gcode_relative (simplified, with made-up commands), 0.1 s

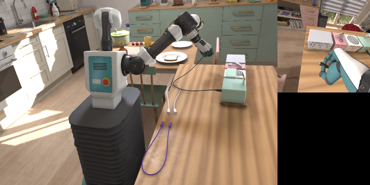R 516 -530 891, 36 -6 -93, -44 -89 -12, 0, tips 18 36 106, 19 57 107, 7 45 63, -10 42 56, -22 42 51. Base. Camera -1043 -596 1468, 82 31 -47, 30 -95 -10

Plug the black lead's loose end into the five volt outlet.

G91 G1 X0.4 Y-0.1 Z-0.2 A0.0 B0.0 C0.0 S0.1
M100 (index) 0.0 -1.0 -1.0
M100 (base) 15.4 -5.3 0.0
